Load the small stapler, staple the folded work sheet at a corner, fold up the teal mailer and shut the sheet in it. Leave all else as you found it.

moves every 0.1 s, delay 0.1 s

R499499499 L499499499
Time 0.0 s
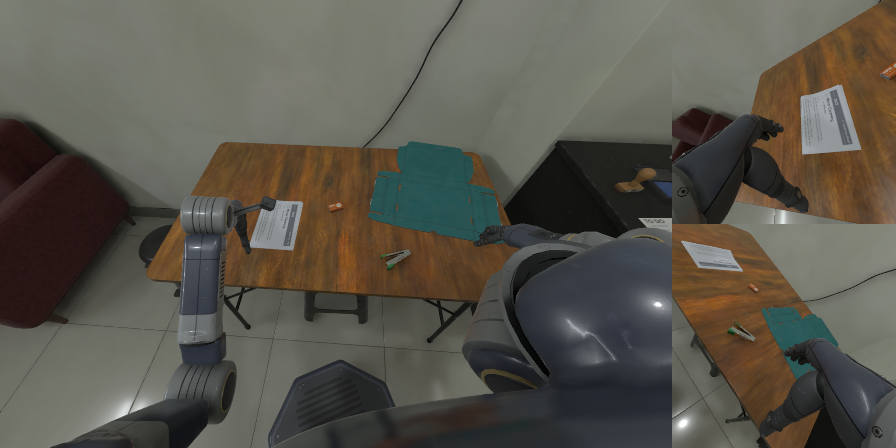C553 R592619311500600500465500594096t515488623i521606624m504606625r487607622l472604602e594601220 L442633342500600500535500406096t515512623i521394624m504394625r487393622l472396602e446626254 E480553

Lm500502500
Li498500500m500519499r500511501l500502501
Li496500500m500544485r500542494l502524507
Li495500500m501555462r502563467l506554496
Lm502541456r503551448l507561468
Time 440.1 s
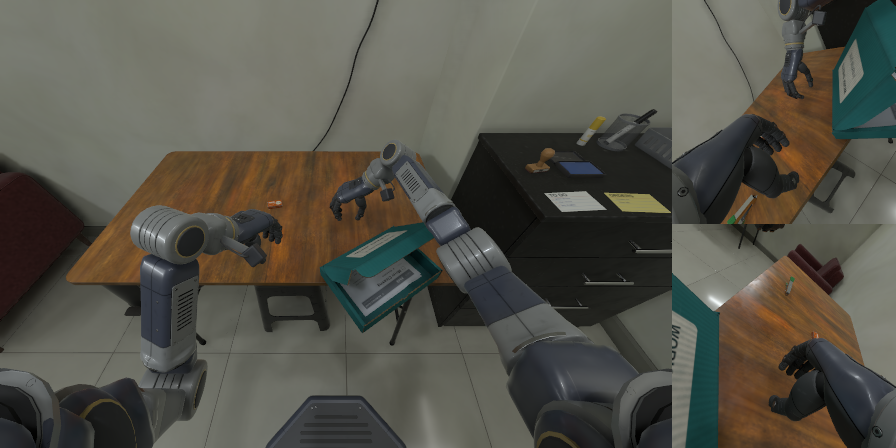C548 R513632379500600500400500506040t515519625i521575625m504575625r488575621l473577609e564589309 L463610331506599510457511410040t515481624i521426626m504426625r488425622l472423609e430626267 E500548

R500454499 L477488507501511499500
R500451498 L477488506502510499500
R501450498 L478488506502510499500
R503450497e503474507 L478487507502511500500
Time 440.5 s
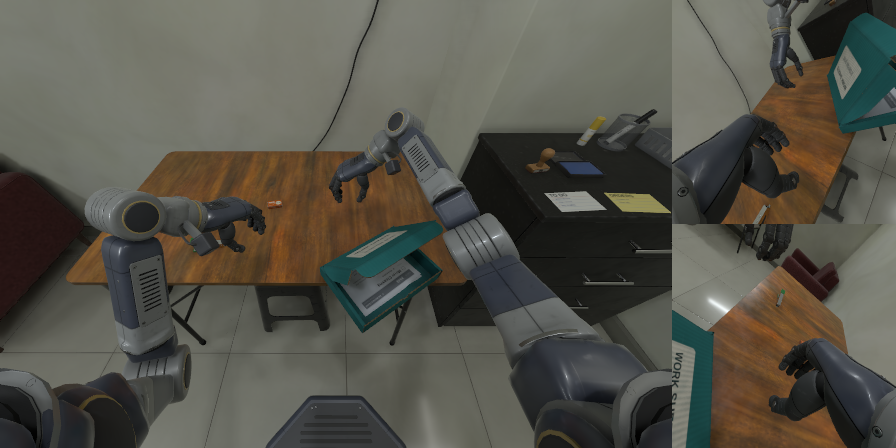C548 R513614379500600501400500506040t515519625i521575625m504575625r488575621l473577609e565584311 L454605334509599511445514418040t515481624i521426626m504426625r488425622l472423609e426623270 E500548

R505452493500502501500 L478487507502511500500
R514462483501506502500 L479489506502510499500e480487506
R523474472502509503500 L482490505502509499500e478486502
R531487464502512505500 L489492502501506499500e485490501
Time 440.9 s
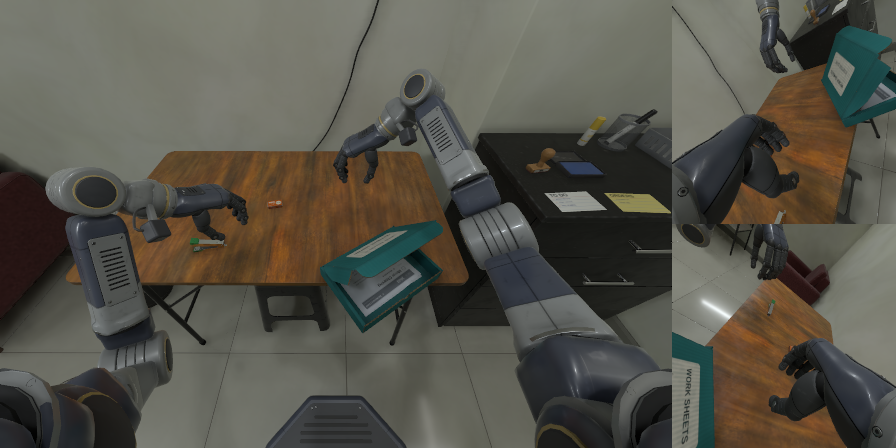C548 R519594372498600503401497515040t515519625i521575625m504575625r488575621l473577609e574581310 L444599338512599512431517430040t515481624i521426626m504426625r488425622l472423609e416617273 E500548

R535496459502514506500 L497496500
R537501457502515505500
R537501457502515505500
R536502457502515505500 L500500499
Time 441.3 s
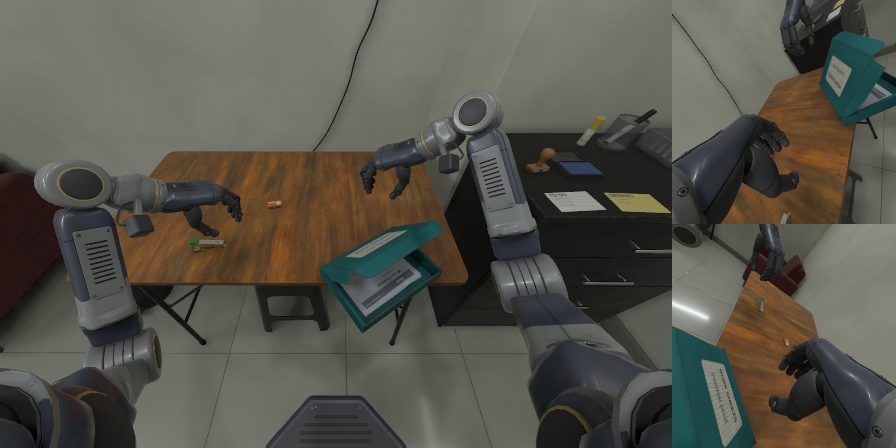C548 R534593354490599508407488536040t515519625i521575625m504575625r488575621l473577609e588599295 L442599338513598512430518431040t515481624i521426626m504426625r488425622l472423609e414616273 E500548

R535502458502515505500
R535502457502515506500
R536502457503515506500
R536502457502515505500e508524455
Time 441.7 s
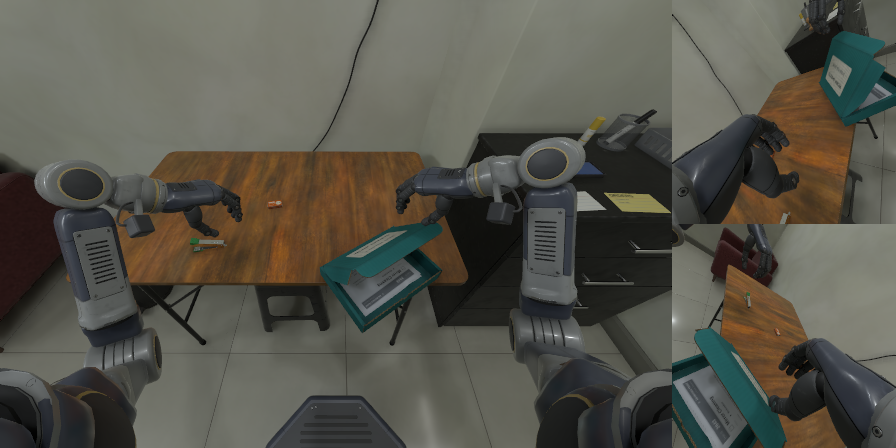C548 R549594336485597516420478556040t515519625i521575625m504575625r488575621l473577609e593614276 L442599338513598512430518431040t515481624i521426626m504426625r488425622l472423609e414616274 E500548

R536502457502515505500e513517451
R536502458502515505500e510515448
R535503458502514505500e502515447
R531514464501513504500e483520451
